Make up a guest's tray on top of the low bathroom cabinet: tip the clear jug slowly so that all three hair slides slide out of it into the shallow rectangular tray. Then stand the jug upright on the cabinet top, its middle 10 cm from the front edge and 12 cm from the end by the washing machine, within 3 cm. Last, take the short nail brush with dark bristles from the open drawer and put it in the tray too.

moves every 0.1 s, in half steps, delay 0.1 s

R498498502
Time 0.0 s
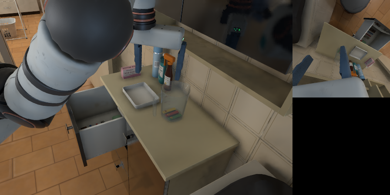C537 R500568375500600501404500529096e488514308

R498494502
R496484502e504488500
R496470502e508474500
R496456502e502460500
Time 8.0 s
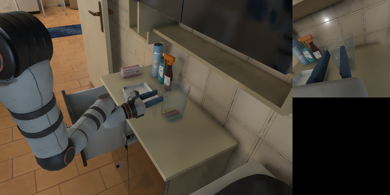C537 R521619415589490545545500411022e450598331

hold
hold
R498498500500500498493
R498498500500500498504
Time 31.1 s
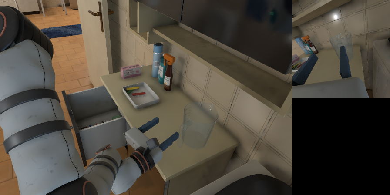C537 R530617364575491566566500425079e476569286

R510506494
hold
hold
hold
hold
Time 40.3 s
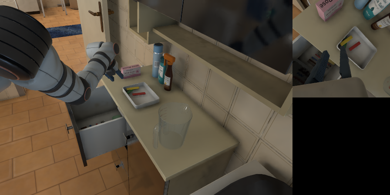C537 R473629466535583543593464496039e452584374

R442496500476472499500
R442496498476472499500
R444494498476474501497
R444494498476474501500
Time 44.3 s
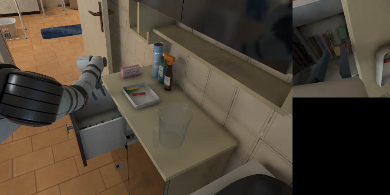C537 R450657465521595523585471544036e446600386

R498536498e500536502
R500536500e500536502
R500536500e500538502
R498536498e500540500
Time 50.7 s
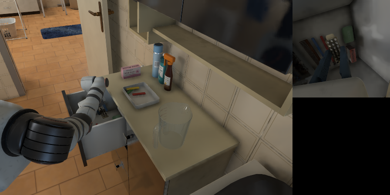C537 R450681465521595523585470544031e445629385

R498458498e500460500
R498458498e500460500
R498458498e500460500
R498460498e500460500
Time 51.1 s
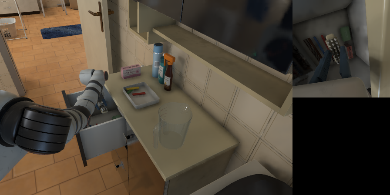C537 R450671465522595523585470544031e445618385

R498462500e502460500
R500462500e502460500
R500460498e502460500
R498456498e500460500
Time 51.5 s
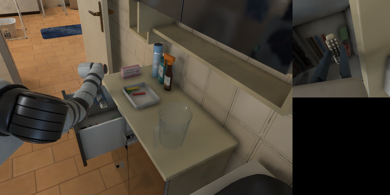C537 R450662465522595522585470544031e445609385

R498460498e500460500
R498460498e500460500
R500462498e502460500
R498468500e502458500
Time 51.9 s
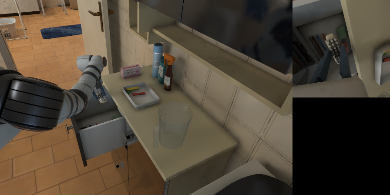C537 R450654465522595522585470544031e445603385

R498480500e502468502
R498490498e502486500
R500496498
hold
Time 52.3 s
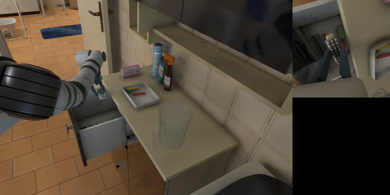C537 R450650465522595522585470544031e445596385

hold
hold
R500490494500502502500
R505480488500508504500
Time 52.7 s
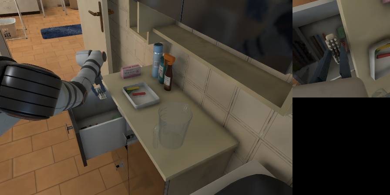C537 R450649465521595522585471544031e445597385

R515470481500514504500
R523464475500520504500
R533462475504528502500
R543464476506534500500
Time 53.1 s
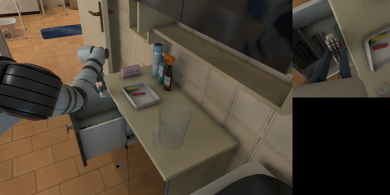C537 R456642460521596521592473530031e446600382

R549468480506536496500
R551472480506536492500
R551474480508534492500
R553476480508534492500
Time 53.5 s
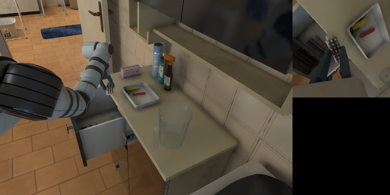C537 R466636456529594519595469506031e448602380

R553480482506536494500
R553486482504536496500
R553494482502536498500
R555500482500536498500
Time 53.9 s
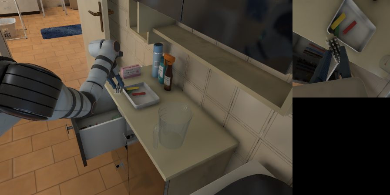C537 R480633452537592512591466475031e455602380

R555502482498536498500
R555502484498536498500
R553504484498536500500
R551504482498536500500
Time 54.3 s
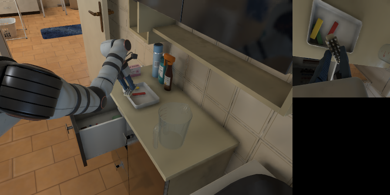C537 R491634449540592501582465454031e461598382

R547502482500532500500
R539502486500526500500
R528502491500518500500
R516500493500512498500
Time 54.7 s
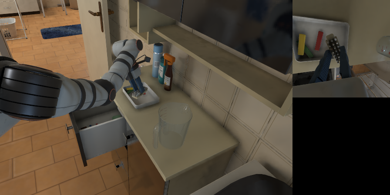C537 R502635445538592490568465436031e470591384

R506498496
hold
hold
hold
R498506500500500502500
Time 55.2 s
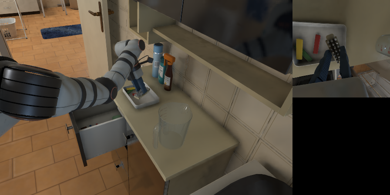C537 R503635445539592489566464434031e470591384

R500514500
R502524500498498504500
R502530502498496504500
R500528502
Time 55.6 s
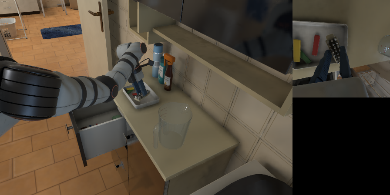C537 R504641445536592488568465436031e471589385

R500526500500498502500
R498520498
R498514498
R498508500
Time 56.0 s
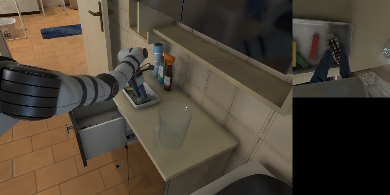C537 R504645446536593488569465436031e471588385

R498506498500500500510
R498506498500500500507
hold
hold
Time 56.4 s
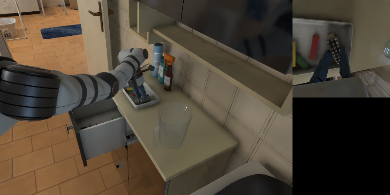C537 R504646445535593488569466436039e472587386

hold
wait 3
R500496498
R500488498500500498503
R496474496
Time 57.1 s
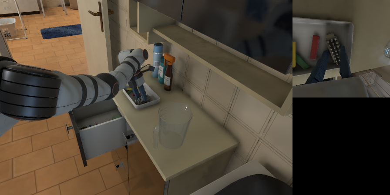C537 R504646445535593488569466436038e471588385

R492462494502500498507
R490454488506500496500
R487452485510500494508
R483454477516502491500
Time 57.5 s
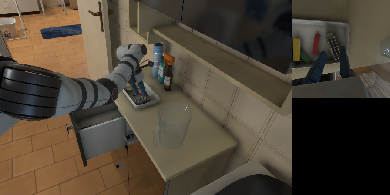C537 R503637444537592492568467435050e470595381

R481458473520502489508
R479460473520500489500
R481464475520500489500
R485474481514502491500
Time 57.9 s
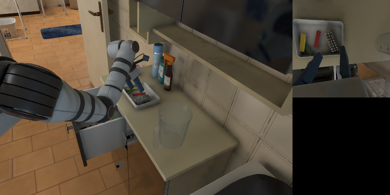C537 R499629439543590504567471431062e468604374

R490482488508502494500
R494490494
R496498498502500500503
R498500498
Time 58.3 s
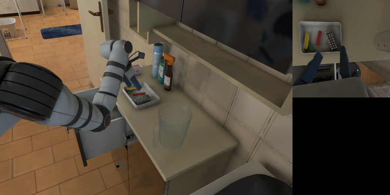C537 R497625437547587511565474428062e466608370

hold
hold
hold
hold
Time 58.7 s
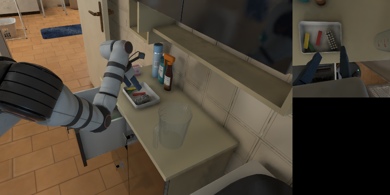C537 R497625436547588512565475428065e466608370

hold
hold
hold
hold
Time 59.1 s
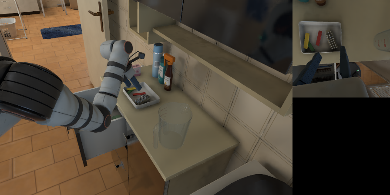C537 R497625436547588512565475428065e466608370

hold
hold
hold
hold
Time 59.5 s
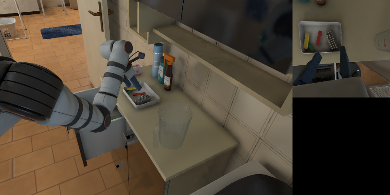C537 R497625436547588512565475428065e466608370

done
